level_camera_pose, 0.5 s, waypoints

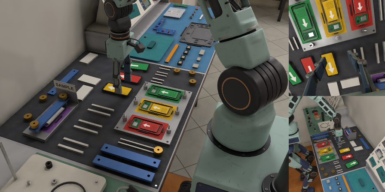R -78 611 860, 0 100 0, -36 0 -93, 70. Base. Camera 1477, 0 62 79, 100 0 0
R480653465500600500464500407070 B500500500

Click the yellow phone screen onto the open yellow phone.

R472661479500600501463501407070
